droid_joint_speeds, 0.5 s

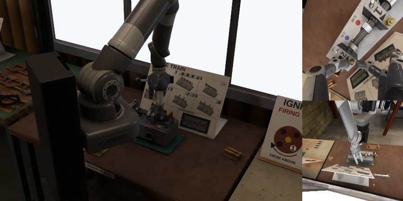R joints -12 44 30 116 -53 44 -5, 428 265 158, -4 -10 -99, 42 90 -10, 15, tips 0 -21 158, 30 116 165, 0 18 160, -30 124 158. Torso joints 932. Base. Camera -316 -1042 1078, 41 76 -51, 88 -47 0

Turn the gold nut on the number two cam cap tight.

[0.01, 0.02, 0.01, -0.03, 0.00, 0.03, -0.06, 0.96, 0.000, 0.008, 0.000, 0.000, 0.011, -0.010, 0.000, -0.012, 0.000, 0.000, 0.000, 0.000, 0.000, 0.000, 0.000, 0.000]
